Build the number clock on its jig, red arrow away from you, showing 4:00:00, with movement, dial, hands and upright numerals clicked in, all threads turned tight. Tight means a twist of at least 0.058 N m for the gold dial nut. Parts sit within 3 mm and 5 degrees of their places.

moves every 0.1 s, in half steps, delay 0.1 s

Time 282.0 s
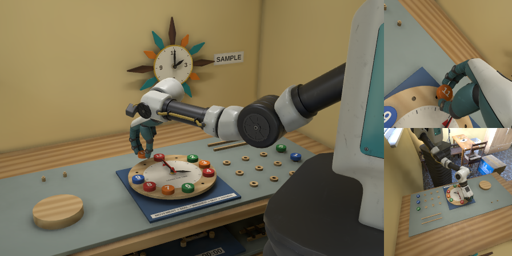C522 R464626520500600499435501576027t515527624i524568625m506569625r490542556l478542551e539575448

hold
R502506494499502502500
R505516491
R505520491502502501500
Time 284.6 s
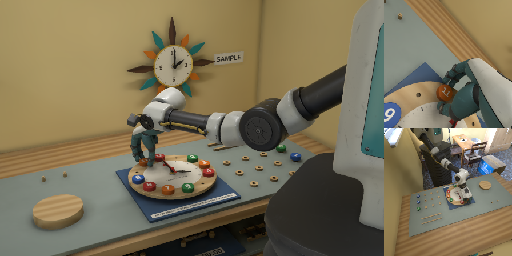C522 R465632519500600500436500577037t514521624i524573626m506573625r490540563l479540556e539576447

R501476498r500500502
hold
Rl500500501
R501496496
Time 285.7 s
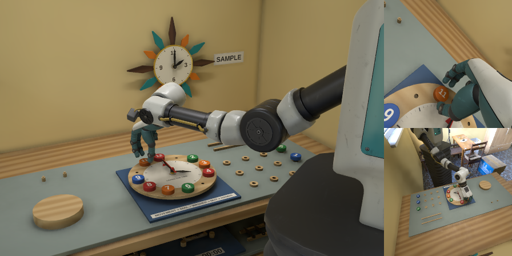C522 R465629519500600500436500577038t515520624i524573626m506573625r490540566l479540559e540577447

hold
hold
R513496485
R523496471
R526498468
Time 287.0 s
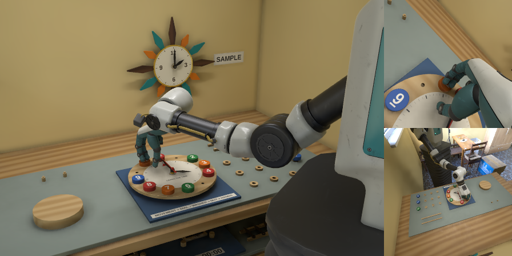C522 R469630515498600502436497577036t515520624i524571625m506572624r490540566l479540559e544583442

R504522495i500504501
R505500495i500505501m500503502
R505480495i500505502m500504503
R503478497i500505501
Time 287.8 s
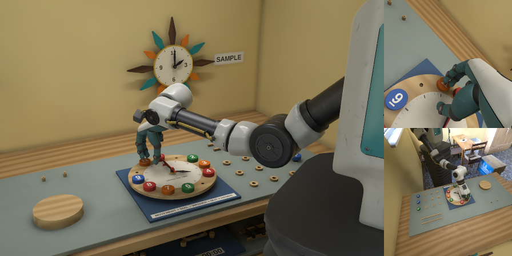C522 R469627515499600500436499577039t515520624i524574626m506574626r490540566l479540559e544584442

R483496516
R470496531
R473498528
R489504509
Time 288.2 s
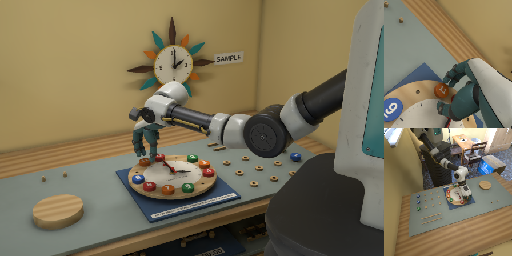C522 R466627518500600500436500577038t515520624i524574626m506573626r490540566l479540559e541579445

hold
hold
R503496497
hold
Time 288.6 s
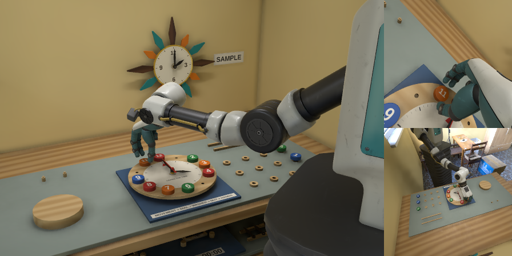C522 R465628519500600500436500577038t515520624i524574626m506573626r490540566l479540559e540577446

hold
hold
R511496484
R522496473
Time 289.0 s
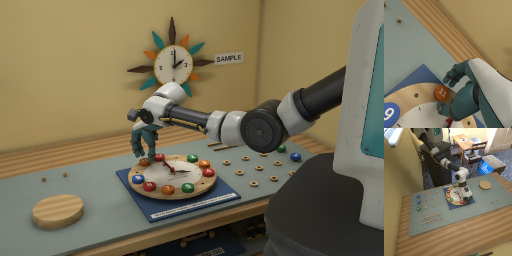C522 R465628519500600500436500577038t515520624i524574626m506573626r490540566l479540559e540577446

R525498470
R519498478
R508502488
R502506494
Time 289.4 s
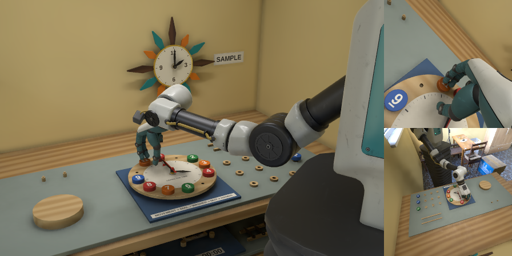C522 R469629515499600500436499577038t515520624i524574626m506573626r490540566l479540559e544583442

hold
hold
R501498496500506500500
R499498496500510500500
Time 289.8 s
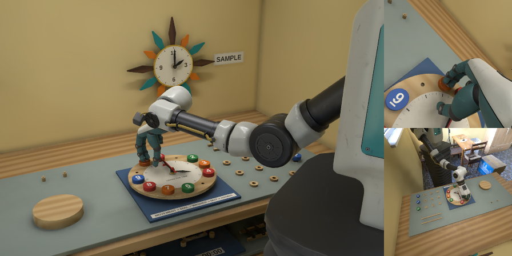C522 R469629515499600500436499577038t515520624i523573626m506573625r490540566l479540559e544583442

hold
R501500496i500500499
R501510496
R501520496
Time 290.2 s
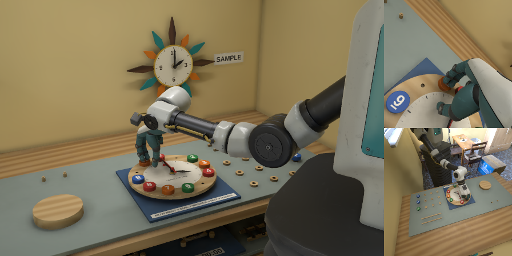C522 R469629514499600500439499579038t515520624i524573625m506573625r490540566l479540559e544583442

R501526496
R504530495m501502501
R504530495i501502501m501503501
R504524493i501503502m501504502
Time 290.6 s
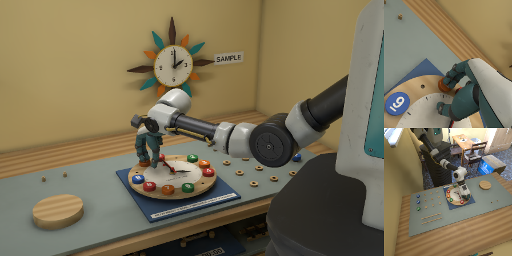C522 R468630515497600502439497579036t515520624i523571624m506571624r490540566l479540559e543583442

R504502493i501504502m501505502
R504480493495500495500i500504502
R501476496i500503501m500504502
Ri500501500m500501500
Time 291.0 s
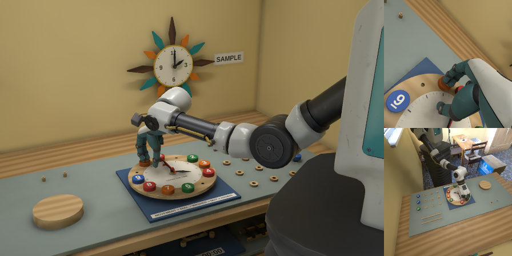C522 R469629514499600501439499580039t515520624i524575626m507575626r490540566l479540559e544584441

Ri500499500m499499500
Rm499498499
hold
Ri500499499
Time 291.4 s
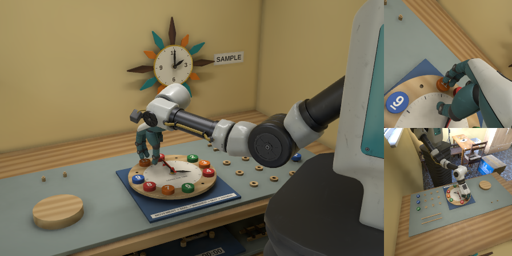C522 R469627514500600500439500580039t515520624i524574626m506574626r490540566l479540559e543583442

R504496499t500496500i500503499m500503500
R530492511500496500500
R562490522500492500500t500497500
R592492534500488500500
R605494540500486500500
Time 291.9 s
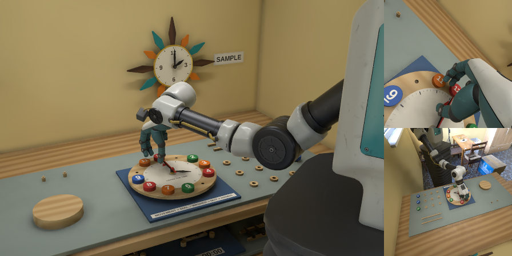C522 R474627517500600500438500578045t515517624i524577625m506577625r490540566l479540559e548586443

R610496544500484500500
R609496541500484500500
R607496541500486500500
R605496540500486500500
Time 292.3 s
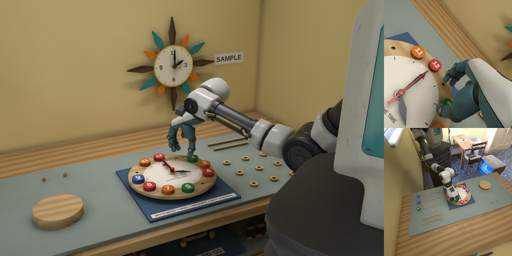C522 R495627525500600500430499571045t515517624i524577625m506577625r490540566l479540559e566592450

R607496541500486500500
R609496541500486500500
R608496543500486500500
R608496543498484499500
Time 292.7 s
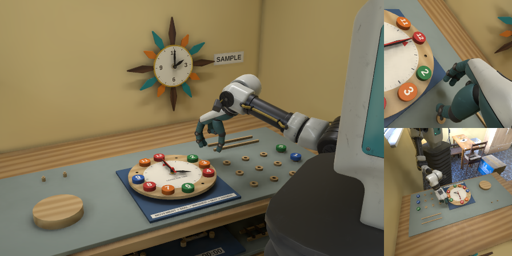C522 R516627534499600501423499564045t515517624i524577625m506577625r490540566l479540559e589591460

R608496543500484500500
R607496541500486500500
R609496541500486500500
R609496541500486500500
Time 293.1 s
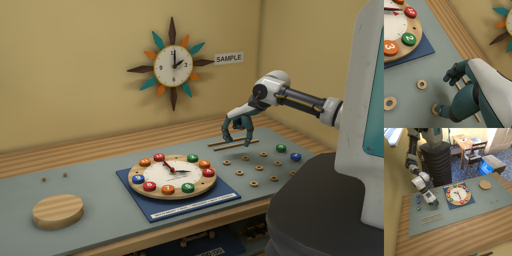C522 R538627543500600501417499556045t515517624i524577625m506577625r490540566l479540559e611581469

R606496543500486500500
R607498541500486500500
R605498540500486500500
R599506538500486500500
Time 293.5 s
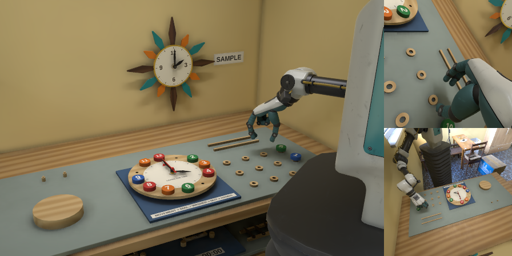C522 R559627551500600501412499547045t515517624i524577625m506577625r490540566l479540559e626566475

R570526526498490499500
R536544512498494501500
R511536499
R501514498
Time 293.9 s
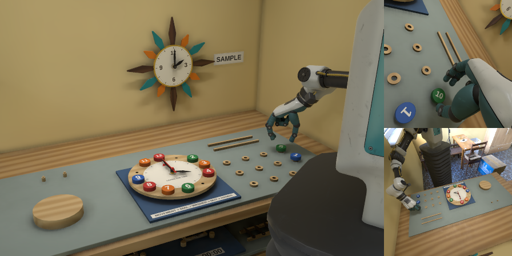C522 R575632558499600500409499541045t515517624i524577625m506577625r490540566l479540559e626563477

hold
hold
hold
hold
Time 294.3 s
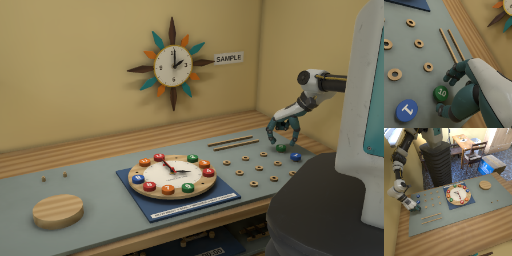C522 R575634558499600500409499541045t515517624i524577625m506577625r490540566l479540559e624564477

hold
R497494495
hold
hold
hold
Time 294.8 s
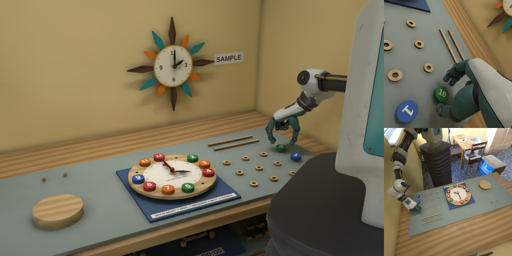C522 R574634558499600500409499541045t515517624i524577625m506577625r490540566l479540559e625564477

R498514499t500506500i500495500m500494500
R498530501501502498500t500512500i500489500m500488500
R496528501i500489500m500488500
Rt500502500i499500500m500499499
